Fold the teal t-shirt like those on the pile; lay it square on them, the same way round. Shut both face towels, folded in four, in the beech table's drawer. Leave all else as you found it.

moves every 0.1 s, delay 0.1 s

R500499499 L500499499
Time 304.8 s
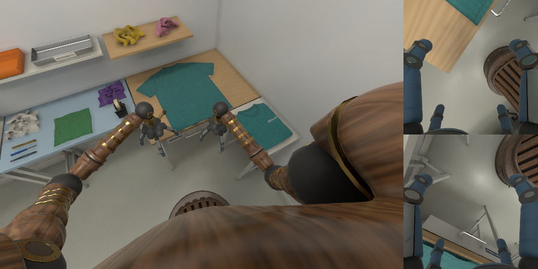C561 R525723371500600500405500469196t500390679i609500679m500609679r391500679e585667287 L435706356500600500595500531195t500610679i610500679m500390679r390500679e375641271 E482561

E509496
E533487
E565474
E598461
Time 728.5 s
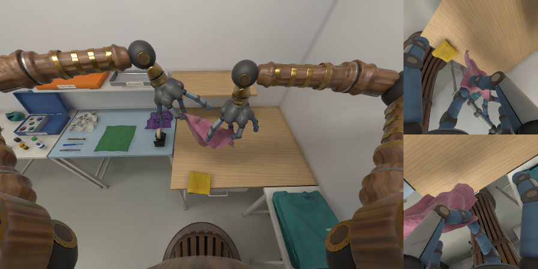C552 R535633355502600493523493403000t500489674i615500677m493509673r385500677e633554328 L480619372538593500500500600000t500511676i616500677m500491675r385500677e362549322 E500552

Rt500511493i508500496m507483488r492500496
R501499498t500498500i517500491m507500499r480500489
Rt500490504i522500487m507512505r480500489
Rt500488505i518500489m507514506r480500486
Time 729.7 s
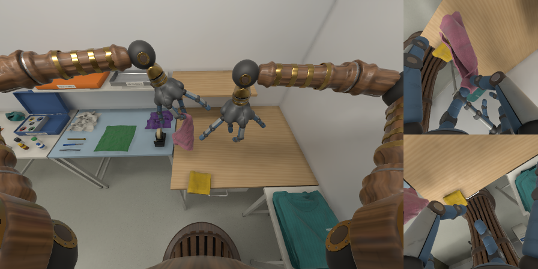C552 R536632355502600493524493403032t500474679i645500658m500526679r354500658e633554328 L480619372538593500500500600000t500511676i616500677m500491675r385500677e362550322 E500552

hold
Rt500498500m500502500
Rt500497500m500503500
R500498499
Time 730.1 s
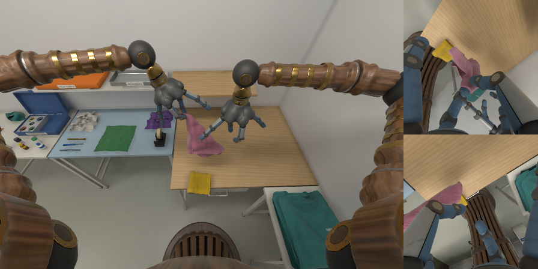C552 R536632355502600493524493403037t500472679i645500658m500528679r354500658e634554327 L480619372538593500500500600000t500511676i616500677m500491675r385500677e362550322 E500552

hold
Rt500498500m500502500
R501499498t500497500m500503500
hold
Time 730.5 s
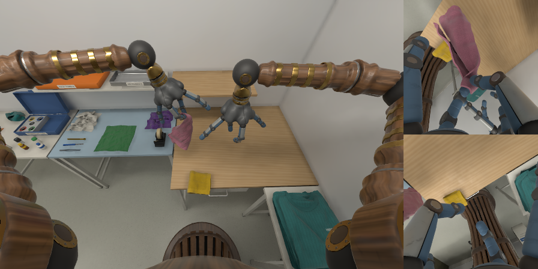C552 R536632355502600493524493403042t500469679i645500658m500531679r354500658e634554327 L480619372538593500500500600000t500511676i616500677m500491675r385500677e362550322 E500552

hold
Rt500498500m500502500
Rt500497500m500503500
R501499499
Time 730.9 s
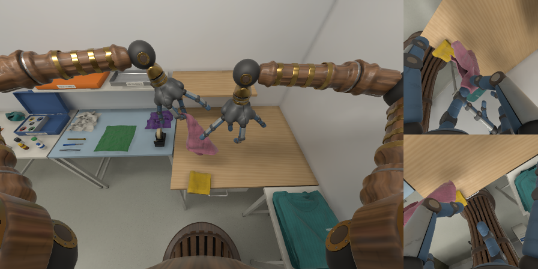C552 R536632355502600493524493403048t500466679i645500658m500533679r354500658e634554327 L480619372538593500500500600000t500511676i616500677m500491675r385500677e362550322 E500552

hold
hold
hold
B498500500
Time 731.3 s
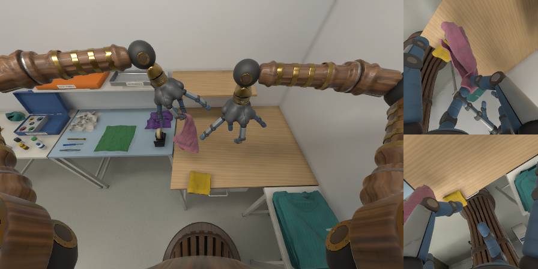C552 R536632355502600493524493403052t500464679i645500658m500536679r354500658e634554327 L480619372538593500500500600000t500511676i616500677m500491675r385500677e362550322 E500552

B490500500
B476500500
B462500500
R500496492 B452500500
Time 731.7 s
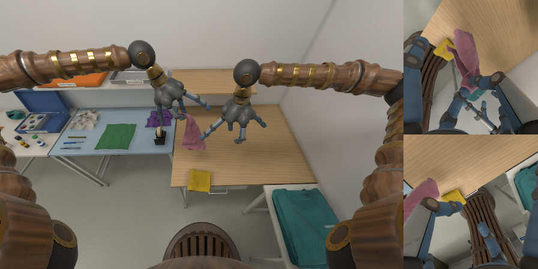C553 R536632354502600493523492403052t500464679i645500658m500536679r354500658e634554324 L480619371538593500500500600000t500511676i616500677m500491675r385500677e362549319 E500552

B444500500
L500499498501500500500 B440500500
B440500500
B443500500
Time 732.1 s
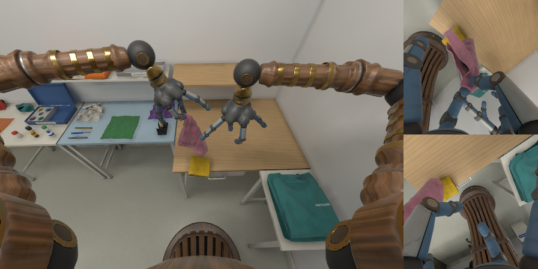C552 R536631355502600494524493403052t500464679i645500658m500536679r354500658e634554331 L480618372538593501500499600000t500511676i616500677m500491675r385500677e361549326 E500552

B450500500
B460500500
B471500500
B484500500
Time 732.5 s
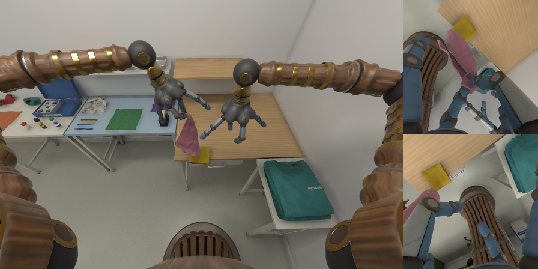C552 R536632356502600494524493403052t500464679i645500658m500536679r354500658e634554331 L480619373538593501500499600000t500511676i616500677m500491675r385500677e362550325 E500552

hold
hold
hold
L500498496
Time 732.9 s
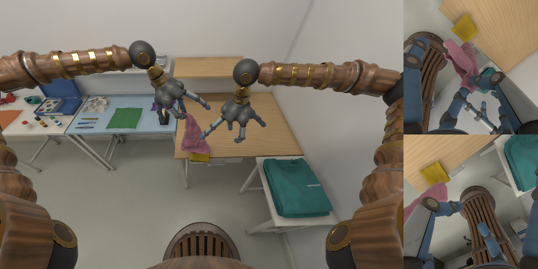C552 R536632356502600493524493403052t500464679i645500658m500536679r354500658e634554327 L480619373538593500500499600000t500511676i616500677m500491675r385500677e362550322 E500552

hold
hold
hold
hold
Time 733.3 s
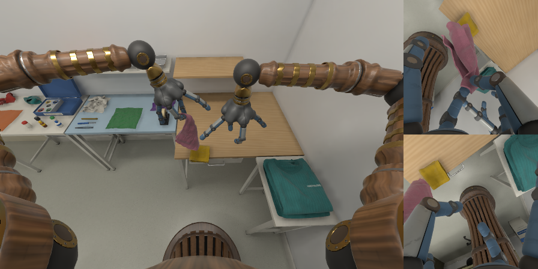C552 R536631355502600494524493403052t500464679i645500658m500536679r354500658e634554327 L480619372538593501500499600000t500511676i616500677m500491675r385500677e361549322 E500552

hold
hold
hold
hold
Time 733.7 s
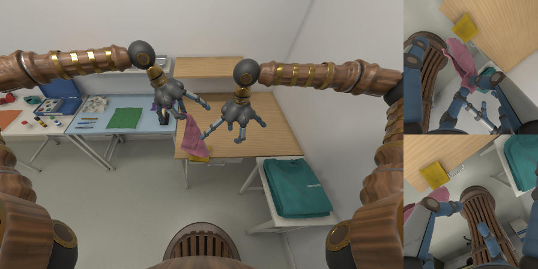C552 R536632355502600493524493403052t500464679i645500658m500536679r354500658e634554327 L480619372538593500500499600000t500511676i616500677m500491675r385500677e362550321 E500552

hold
hold
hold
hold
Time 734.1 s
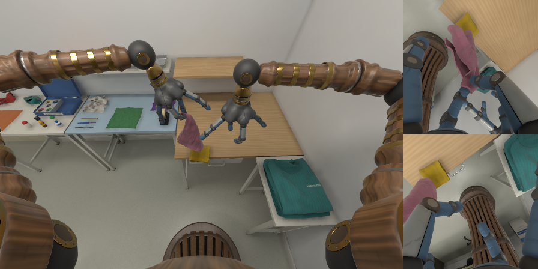C552 R536632355502600493524493403052t500464679i645500658m500536679r354500658e634554327 L480619372538593501500499600000t500511676i616500677m500491675r385500677e362549322 E500552

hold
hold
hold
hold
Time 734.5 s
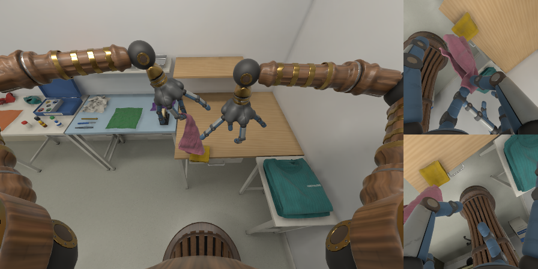C552 R536632355502600493524493403052t500464679i645500658m500536679r354500658e634554327 L480619372538593501500499600000t500511676i616500677m500491675r385500677e362549322 E500552

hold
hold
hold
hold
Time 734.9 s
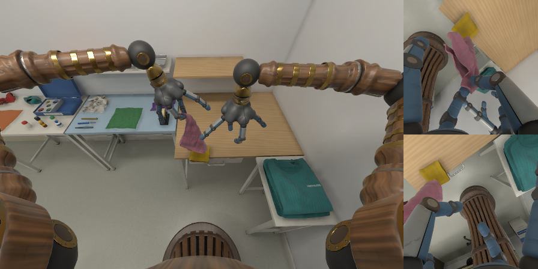C552 R536632355502600493524493403052t500464679i645500658m500536679r354500658e634554327 L480619372538593501500499600000t500511676i616500677m500491675r385500677e362549322 E500552

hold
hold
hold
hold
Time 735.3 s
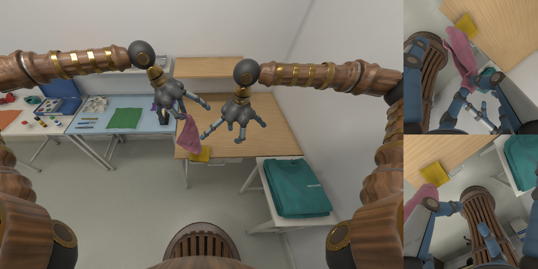C552 R536632355502600493524493403052t500464679i645500658m500536679r354500658e634554327 L480619372538593501500499600000t500511676i616500677m500491675r385500677e362549322 E500552

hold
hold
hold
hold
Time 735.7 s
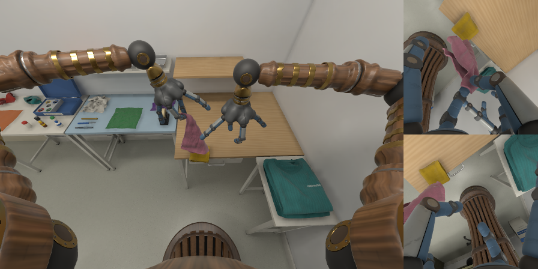C552 R536632355502600493524493403052t500464679i645500658m500536679r354500658e634554327 L480619372538593501500499600000t500511676i616500677m500491675r385500677e362549322 E500552

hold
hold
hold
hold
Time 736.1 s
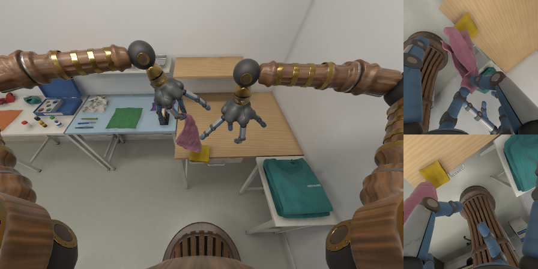C552 R536632355502600493524493403052t500464679i645500658m500536679r354500658e634554327 L480619372538593501500499600000t500511676i616500677m500491675r385500677e362549322 E500552

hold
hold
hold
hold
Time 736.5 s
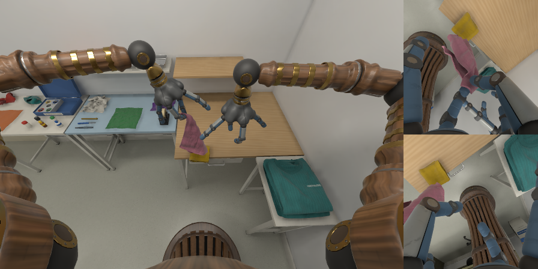C552 R536632355502600493524493403052t500464679i645500658m500536679r354500658e634554327 L480619372538593501500499600000t500511676i616500677m500491675r385500677e362549322 E500552

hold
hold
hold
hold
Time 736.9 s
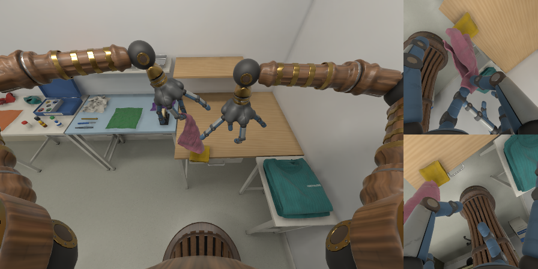C552 R536632355502600493524493403052t500464679i645500658m500536679r354500658e634554327 L480619372538593501500499600000t500511676i616500677m500491675r385500677e362549322 E500552

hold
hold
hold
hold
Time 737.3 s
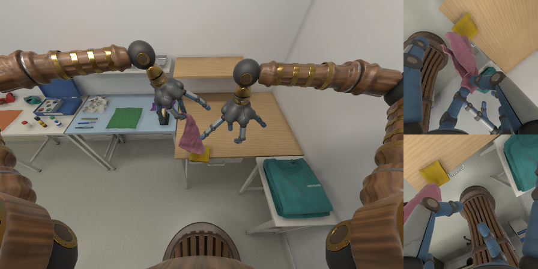C552 R536632355502600493524493403052t500464679i645500658m500536679r354500658e634554327 L480619372538593501500499600000t500511676i616500677m500491675r385500677e362549322 E500552

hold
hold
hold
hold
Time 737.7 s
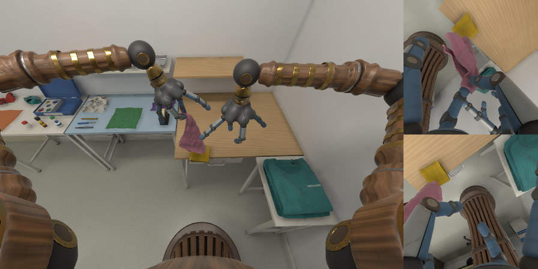C552 R536632355502600493524493403052t500464679i645500658m500536679r354500658e634554327 L480619372538593501500499600000t500511676i616500677m500491675r385500677e362549322 E500552

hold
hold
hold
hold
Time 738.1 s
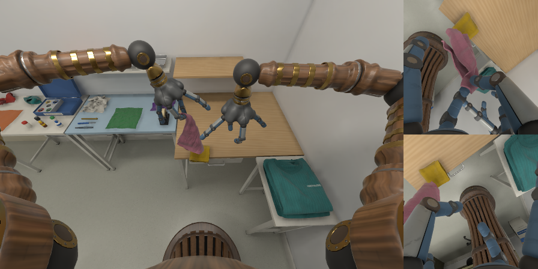C552 R536632355502600493524493403052t500464679i645500658m500536679r354500658e634554327 L480619372538593501500499600000t500511676i616500677m500491675r385500677e362549322 E500552

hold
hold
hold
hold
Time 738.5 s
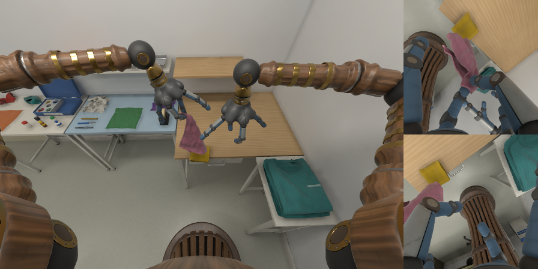C552 R536632355502600493524493403052t500464679i645500658m500536679r354500658e634554327 L480619372538593501500499600000t500511676i616500677m500491675r385500677e362549322 E500552

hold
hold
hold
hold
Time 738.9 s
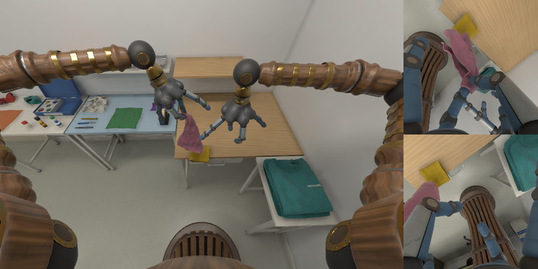C552 R536632355502600493524493403052t500464679i645500658m500536679r354500658e634554327 L480619372538593501500499600000t500511676i616500677m500491675r385500677e362549322 E500552

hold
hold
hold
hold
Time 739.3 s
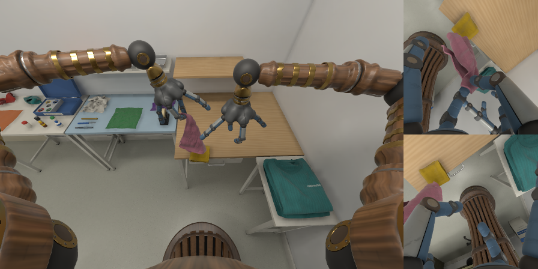C552 R536632355502600493524493403052t500464679i645500658m500536679r354500658e634554327 L480619372538593501500499600000t500511676i616500677m500491675r385500677e362549322 E500552

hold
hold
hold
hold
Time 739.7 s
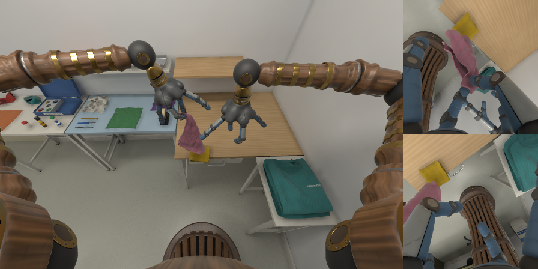C552 R536632355502600493524493403052t500464679i645500658m500536679r354500658e634554327 L480619372538593501500499600000t500511676i616500677m500491675r385500677e362549322 E500552

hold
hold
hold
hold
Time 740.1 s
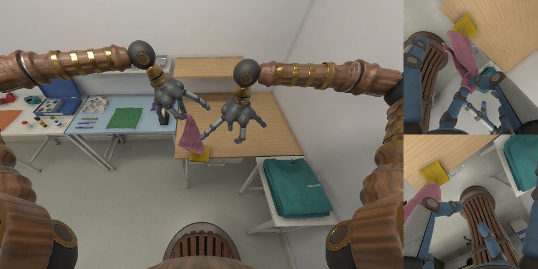C552 R536632355502600493524493403052t500464679i645500658m500536679r354500658e634554327 L480619372538593501500499600000t500511676i616500677m500491675r385500677e362549322 E500552

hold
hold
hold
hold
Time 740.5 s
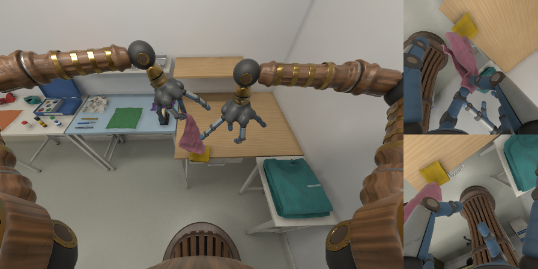C552 R536632355502600493524493403052t500464679i645500658m500536679r354500658e634554327 L480619372538593501500499600000t500511676i616500677m500491675r385500677e362549322 E500552

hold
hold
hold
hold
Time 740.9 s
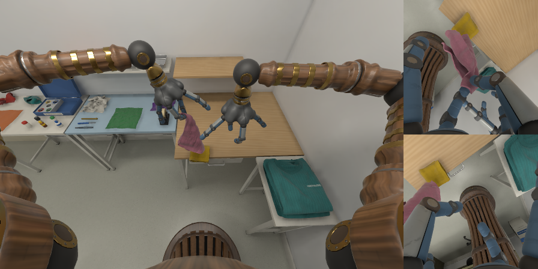C552 R536632355502600493524493403052t500464679i645500658m500536679r354500658e634554327 L480619372538593501500499600000t500511676i616500677m500491675r385500677e362549322 E500552

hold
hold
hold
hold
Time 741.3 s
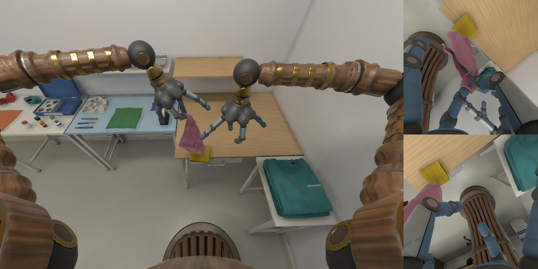C552 R536632355502600493524493403052t500464679i645500658m500536679r354500658e634554327 L480619372538593501500499600000t500511676i616500677m500491675r385500677e362549322 E500552

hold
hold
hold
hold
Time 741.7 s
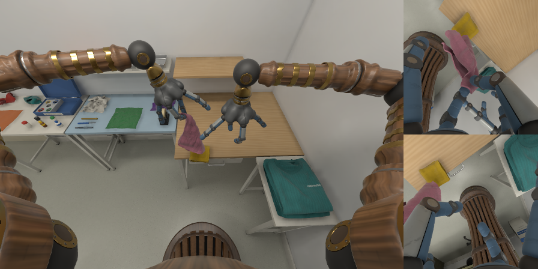C552 R536632355502600493524493403052t500464679i645500658m500536679r354500658e634554327 L480619372538593501500499600000t500511676i616500677m500491675r385500677e362549322 E500552

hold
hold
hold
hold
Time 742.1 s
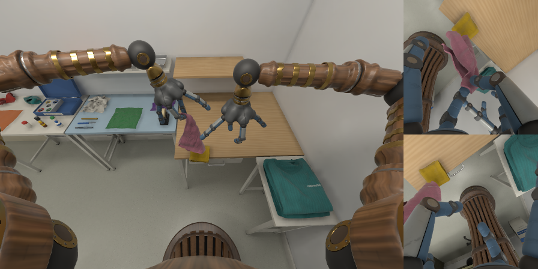C552 R536632355502600493524493403052t500464679i645500658m500536679r354500658e634554327 L480619372538593501500499600000t500511676i616500677m500491675r385500677e362549322 E500552

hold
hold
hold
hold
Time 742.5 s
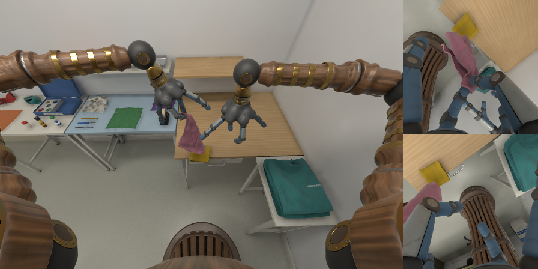C552 R536632355502600493524493403052t500464679i645500658m500536679r354500658e634554327 L480619372538593501500499600000t500511676i616500677m500491675r385500677e362549322 E500552

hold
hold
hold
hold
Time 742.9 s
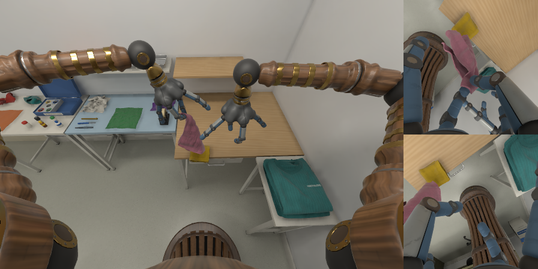C552 R536632355502600493524493403052t500464679i645500658m500536679r354500658e634554327 L480619372538593501500499600000t500511676i616500677m500491675r385500677e362549322 E500552

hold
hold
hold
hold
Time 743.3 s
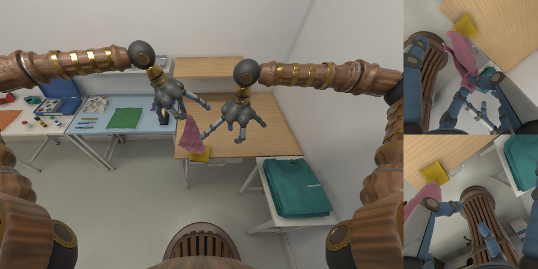C552 R536632355502600493524493403052t500464679i645500658m500536679r354500658e634554327 L480619372538593501500499600000t500511676i616500677m500491675r385500677e362549322 E500552

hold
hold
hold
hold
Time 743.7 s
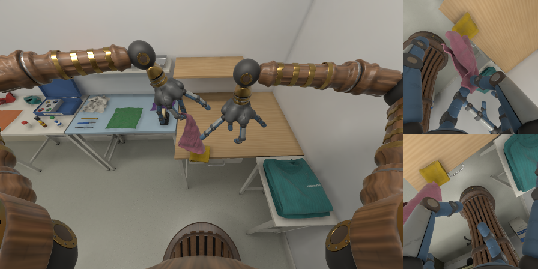C552 R536632355502600493524493403052t500464679i645500658m500536679r354500658e634554327 L480619372538593501500499600000t500511676i616500677m500491675r385500677e362549322 E500552

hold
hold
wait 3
R500502498 L500498498
R500506498e499508501 Le502504501
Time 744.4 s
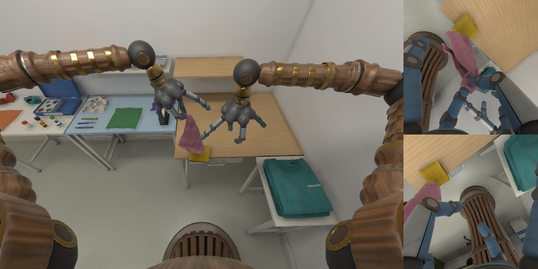C552 R536632355502600493524493403052t500464679i645500658m500536679r354500658e634554327 L480619372538593501500499600000t500511676i616500677m500491675r385500677e362549322 E500552

R500510499e499512501 Le502507501
R501512499e499516501 Le502510501
R500515499e499517501 Le502510501
R500518499e499520501 Le503511501
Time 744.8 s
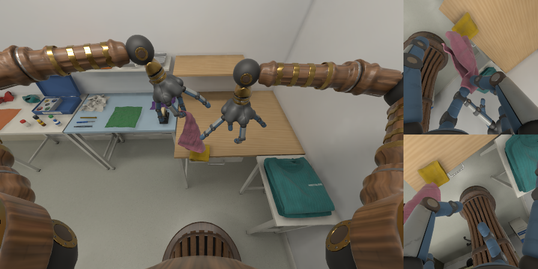C552 R536632355502600493524493403052t500464679i645500658m500536679r354500658e634554327 L480614372538593501500499600000t500511676i616500677m500491675r385500677e362547321 E500552

R500517499e499520501 Le503511501
R500517499e499520501 Le503511501
R500516498e499518501 Le503511501
R500514498e499516501 Le503510502
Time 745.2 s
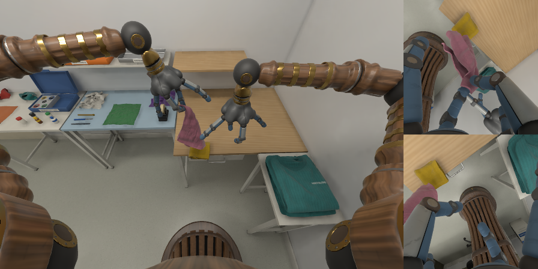C552 R536632355502600493524493403052t500464679i645500658m500536679r354500658e634554327 L480606372538593501500499600000t500511676i616500677m500491675r385500677e362543321 E500552

R500511499e499513501 L500500499e503508502
R500507499e499510501 Le502506502
R500503499
hold
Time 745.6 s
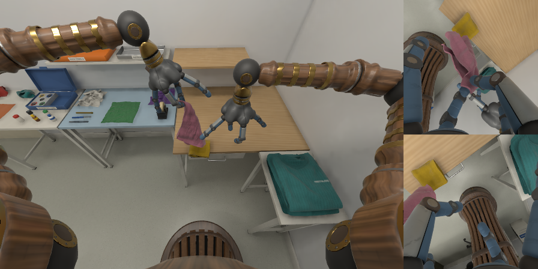C552 R536632355502600493524493403052t500464679i645500658m500536679r354500658e634554327 L480601372538593501500499600000t500511676i616500677m500491675r385500677e362540320 E500552

hold
hold
hold
hold
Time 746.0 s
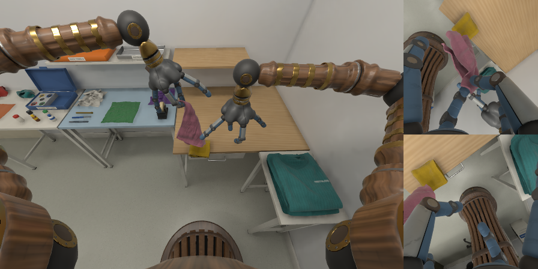C552 R536632355502600493524493403052t500464679i645500658m500536679r354500658e634555327 L480601372538593501500499600000t500511676i616500677m500491675r385500677e362540320 E500552

R500511498503501501500t500501500m500499500 L497498502500497500500
R500522498506501501500t500502500m500498500 L494498505500494500500
R500527498507501501500t500503499i500500501m500495498r501500501 L493498506500493500500
R499527498507502501500t500502500i501500500m500497500r500500499e504513498 L492497507500493500500
